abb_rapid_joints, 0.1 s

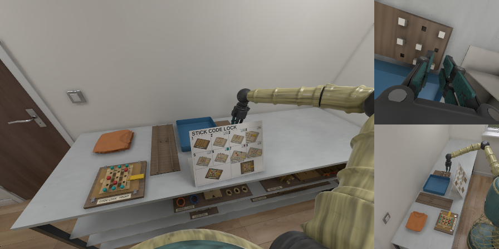R joints 134 63 32 96 -73 -71 -64, 718 -541 963, 1 0 -100, -100 8 -1, 22. Torso joints 637. Base. Camera 134 -25 1500, 77 -21 -60, -27 -96 0
MoveAbsJ [133.7,62.5,32.0,96.5,-72.5,-70.8,-64.1], vmax, fine, tool0;
g_MoveTo 22.5;
Set_torso [637.1];
Set_base [0.0,0.0,0.0];

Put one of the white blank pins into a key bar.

MoveAbsJ [132.7,64.1,31.3,93.5,-73.3,-70.8,-67.9], vmax, fine, tool0;
